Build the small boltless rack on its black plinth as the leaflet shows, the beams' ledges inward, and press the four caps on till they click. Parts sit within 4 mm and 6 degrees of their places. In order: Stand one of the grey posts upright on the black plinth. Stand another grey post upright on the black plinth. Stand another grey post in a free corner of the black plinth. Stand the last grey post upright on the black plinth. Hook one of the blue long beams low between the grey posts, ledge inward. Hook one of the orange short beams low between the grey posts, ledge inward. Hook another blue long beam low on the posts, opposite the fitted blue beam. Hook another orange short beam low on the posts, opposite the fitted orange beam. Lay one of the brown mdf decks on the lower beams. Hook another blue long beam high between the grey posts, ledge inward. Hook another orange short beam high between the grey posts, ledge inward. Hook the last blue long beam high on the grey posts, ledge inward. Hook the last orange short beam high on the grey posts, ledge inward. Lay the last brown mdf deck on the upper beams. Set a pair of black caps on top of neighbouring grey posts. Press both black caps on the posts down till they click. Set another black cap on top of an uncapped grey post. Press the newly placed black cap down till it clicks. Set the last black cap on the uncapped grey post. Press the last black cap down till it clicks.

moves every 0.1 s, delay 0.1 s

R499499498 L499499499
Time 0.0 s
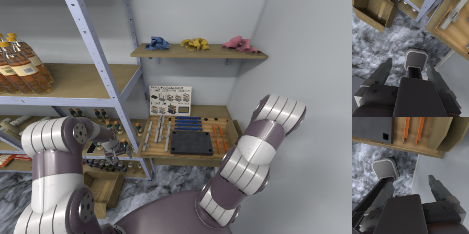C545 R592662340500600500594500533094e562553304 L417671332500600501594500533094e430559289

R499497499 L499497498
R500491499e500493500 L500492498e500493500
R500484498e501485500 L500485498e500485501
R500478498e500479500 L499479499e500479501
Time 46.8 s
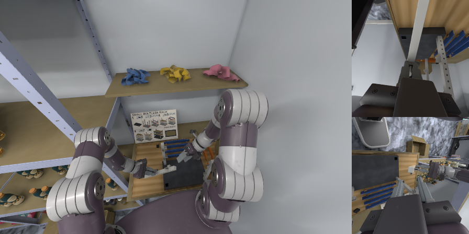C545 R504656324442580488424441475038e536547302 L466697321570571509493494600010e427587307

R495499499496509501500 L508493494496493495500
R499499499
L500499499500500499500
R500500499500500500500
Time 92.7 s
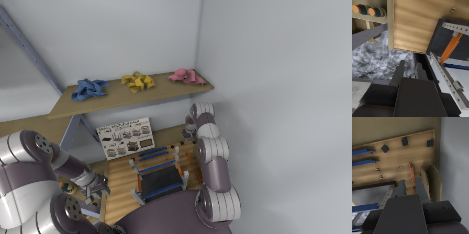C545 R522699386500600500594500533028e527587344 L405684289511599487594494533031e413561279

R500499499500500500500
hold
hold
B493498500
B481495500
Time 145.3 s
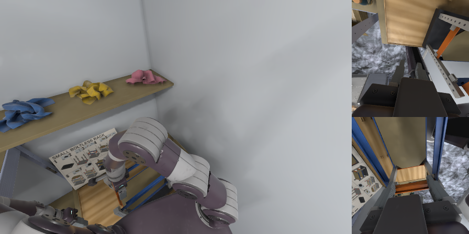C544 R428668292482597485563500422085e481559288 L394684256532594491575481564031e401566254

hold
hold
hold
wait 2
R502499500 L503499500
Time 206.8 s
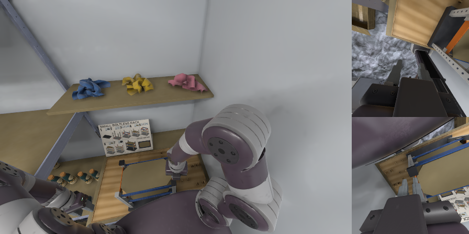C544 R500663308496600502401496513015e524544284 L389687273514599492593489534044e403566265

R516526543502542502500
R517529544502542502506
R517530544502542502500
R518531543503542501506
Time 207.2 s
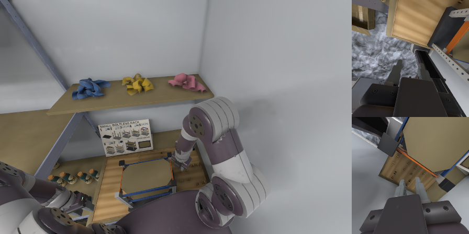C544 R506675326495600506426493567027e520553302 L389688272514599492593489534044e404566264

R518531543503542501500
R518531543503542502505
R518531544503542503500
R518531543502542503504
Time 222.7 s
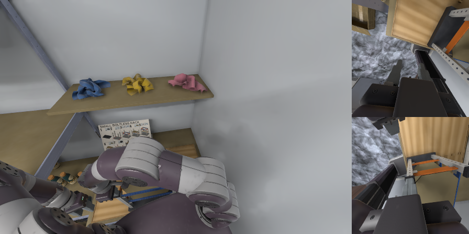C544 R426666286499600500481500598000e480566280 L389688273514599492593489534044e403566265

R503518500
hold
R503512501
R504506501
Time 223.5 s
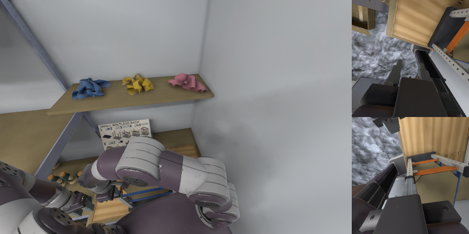C544 R428666285500600500481500598000e482565279 L389688273514599492593489534044e404566264

hold
hold
R504489501500500501500
R509480504500500502522
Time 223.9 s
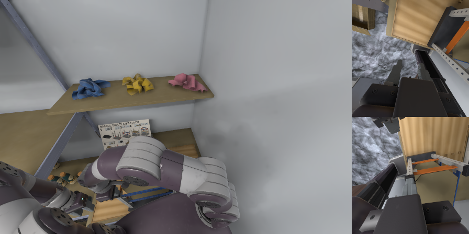C544 R428664286499600500481500598000e483564279 L389688273514599492593489534044e404566265

R524480510499500505500
R540486517499500508528
R549488521498500509500
R551489522498500509518
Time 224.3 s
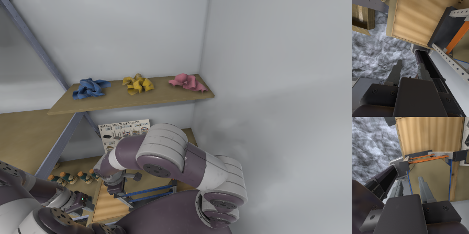C544 R442657292488599498481500598043e499554281 L389688273514599492593489534044e404566265

R548489522499500509500
R544490520499500509509
R536492516499500506500e530487500
R526495511499500504500e517489501
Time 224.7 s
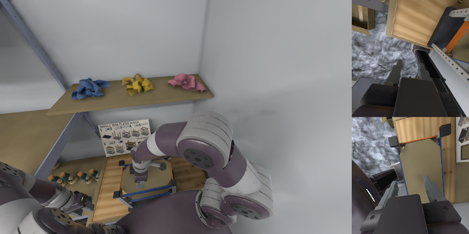C544 R459653301475597495481500598070e515547282 L389687272514599492593489534044e403566264

R513497506
R505499502
hold
hold
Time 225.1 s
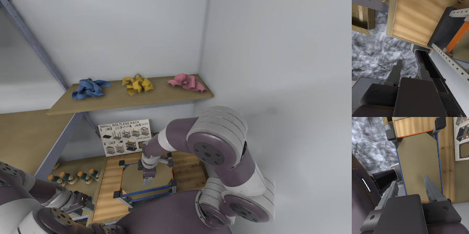C544 R463652303474596495481500598070e518546282 L389688272514599492593489534044e404566264

hold
hold
hold
hold
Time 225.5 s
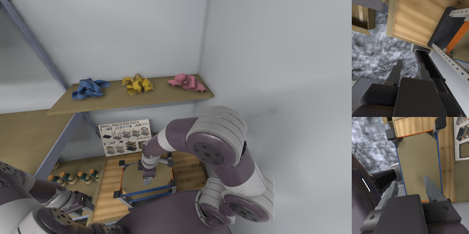C544 R463652303474597495481500598070e518546282 L389688273514599492593489534044e404566265

hold
hold
hold
hold
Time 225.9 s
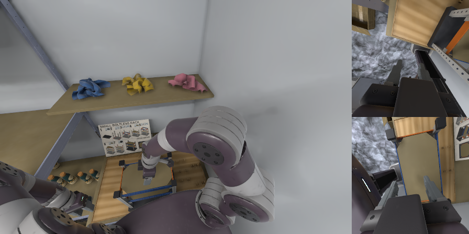C544 R463652303474597495481500598070e518546282 L389688272514599492593489534044e404566265

done
